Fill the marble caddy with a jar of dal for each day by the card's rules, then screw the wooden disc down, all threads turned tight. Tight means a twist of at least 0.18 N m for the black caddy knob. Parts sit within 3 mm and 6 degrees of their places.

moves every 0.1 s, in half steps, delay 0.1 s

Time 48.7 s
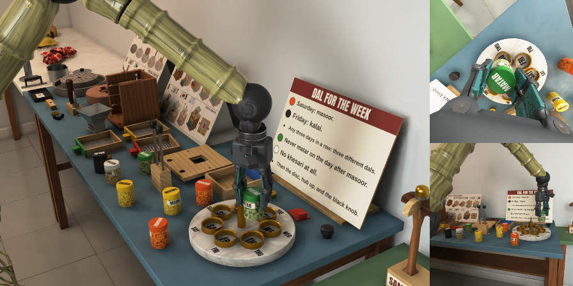C525 R516651503501600500407501537046e418525524

hold
hold
R493518497
R491540494
R494558495
R497562500
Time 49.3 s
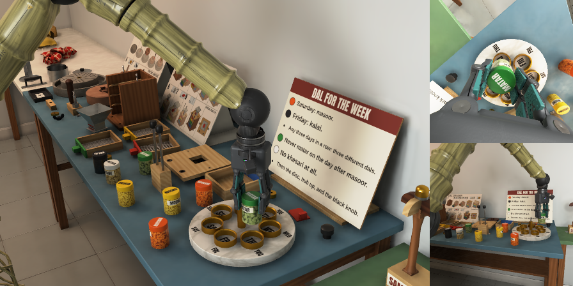C525 R515655502500600500407501537046e419526524

R498550501
R498536501
R498524501e514514505
R498522501
R498514501
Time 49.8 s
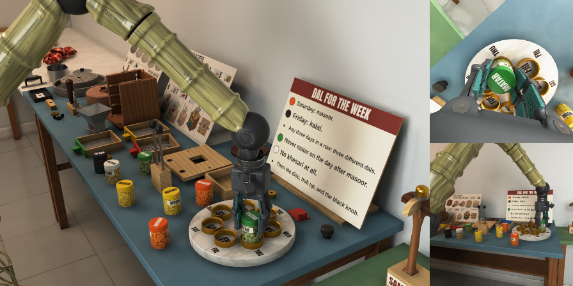C525 R515668502500600500407500537046e425531523

hold
hold
R500498500
R501498502500500500524
hold
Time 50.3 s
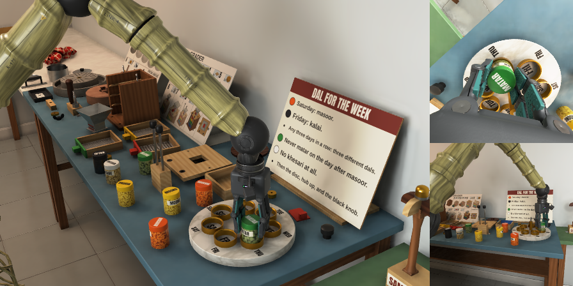C525 R514670502501600500407501537046e425532523

hold
hold
R498496501
R497476500
R490452500
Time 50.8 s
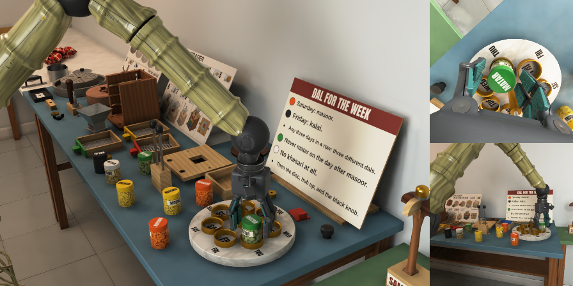C525 R515670502500600500407501537070e425532523

R468432504
R439426507
R413444509500498500500e423440514
R394468510501496502500
R391490513500494503500
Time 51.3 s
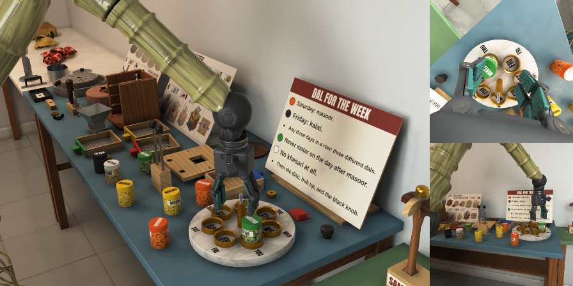C525 R506655503501600500407501537070e411519524

R389500511498492501500
R387504518498492501500e431460508
R388504527501492502500e432464512
R394506538501492502500e434470518
R399506548500494503500e436474521
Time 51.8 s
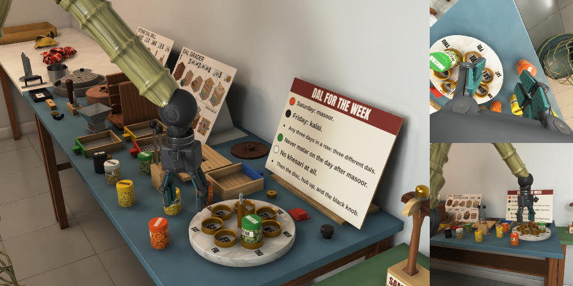C525 R473654508501600500405501531070e392507526

R405504559500494503500e437478529
R411504567500492500500e437482533
R418506577500492500500e440486536
R424506585501494502500e442490540
R431506589501494502500e446496542
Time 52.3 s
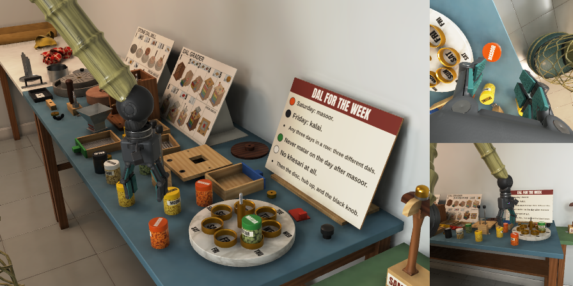C525 R448655524501600499403501524070e374502534

R437504593501492502500e447498543
R441504595501492502500e450500544
R443506598501492502500e450502544
R447506600501492502500e455504537
R450506601501492502500e471500514
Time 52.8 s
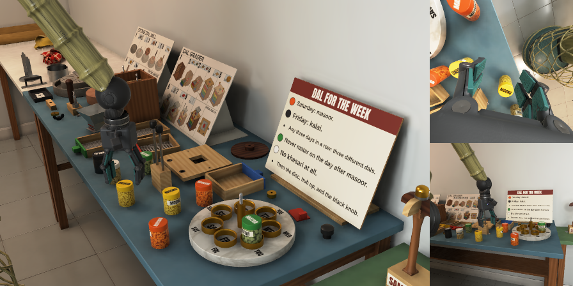C525 R431657549501600499402501518070e359502548

R451504602501494502500e489494488
R452504604503494500500e502492479
R452504604503492500500e510494483
R452504604504492502500e518498487
R452506604502492503500e523502491
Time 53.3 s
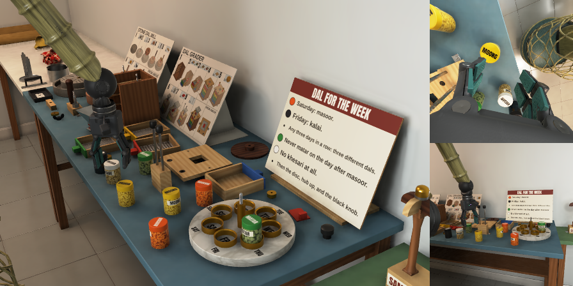C525 R417658576501600498401501511070e354501550

R452506604501494502500e528506497
R450506605503494500500e531508502
R452506604503494500500e536510509
R452512601e543516518
R458518595503498500500e548520525
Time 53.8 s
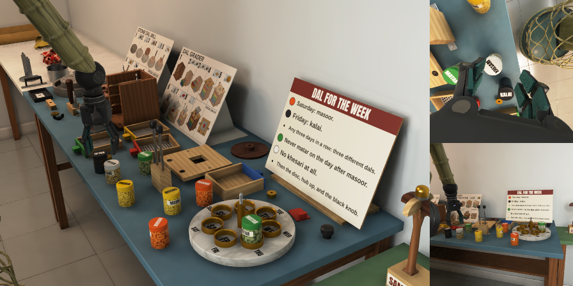C525 R404660603501600499400501505070e358503552

R471524568503498500500e548520522
R483524542e543520515
R493516517
hold
hold
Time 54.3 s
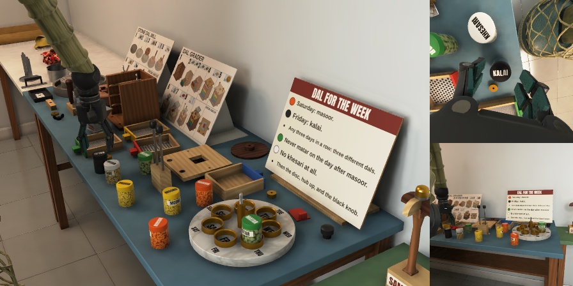C525 R397665618501600499400501504070e367508557

hold
R504516502501500502500
R505532504
R502540503
R501538502
